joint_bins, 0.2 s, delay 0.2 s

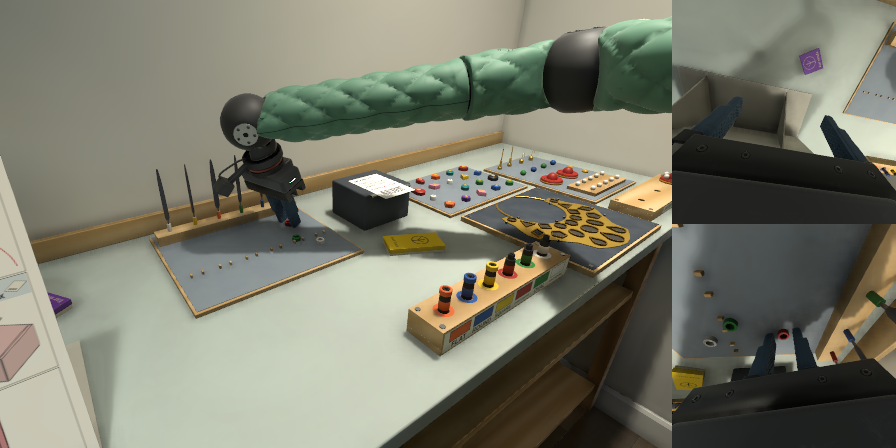R joints 82 27 -93 82 68 -95 -49, 906 -139 24, 9 -33 -94, 97 26 0, 25. L joints 91 53 -83 97 91 -98 44, 818 333 237, 0 0 -100, 0 -100 0, 110. Torso joints 621. Base. Camera 297 182 349, 73 -52 -45, -58 -81 -1

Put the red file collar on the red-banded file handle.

128 129 129 130 128 126 132 23 128 128 128 128 128 128 128 255 128 128 128 128
